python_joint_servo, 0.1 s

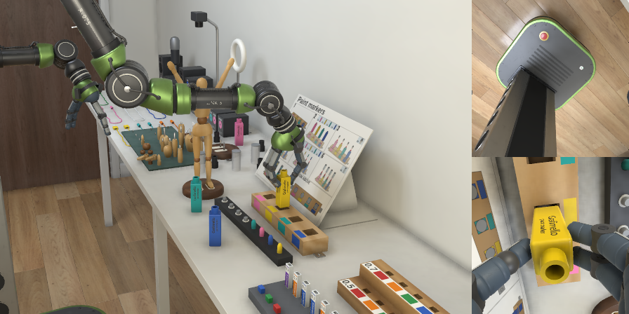R joints 19 20 69 9 -53 165, 613 -393 121, -6 1 -100, -99 12 6, 25, tips 0 -21 145, 12 22 146, -12 22 146. L joints -2 -43 132 34 -67 119, 236 159 169, 0 0 -100, 57 -82 0, 126, tips 0 75 145, 12 -74 147, -12 -74 147. Torso joints 754. Base. Camera -174 -1576 697, 45 83 -34, 88 -47 1
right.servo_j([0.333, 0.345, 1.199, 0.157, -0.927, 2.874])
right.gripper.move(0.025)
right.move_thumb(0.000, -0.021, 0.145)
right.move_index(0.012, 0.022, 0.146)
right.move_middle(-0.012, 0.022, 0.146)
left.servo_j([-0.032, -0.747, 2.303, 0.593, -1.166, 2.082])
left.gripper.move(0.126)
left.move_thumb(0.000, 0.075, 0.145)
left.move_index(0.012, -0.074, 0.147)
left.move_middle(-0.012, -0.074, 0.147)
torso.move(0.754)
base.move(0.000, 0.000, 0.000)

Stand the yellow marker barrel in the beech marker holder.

right.servo_j([0.333, 0.350, 1.160, 0.162, -0.891, 2.867])
right.gripper.move(0.010)
right.move_thumb(0.000, -0.010, 0.141)
right.move_index(0.012, 0.013, 0.143)
right.move_middle(-0.012, 0.013, 0.143)
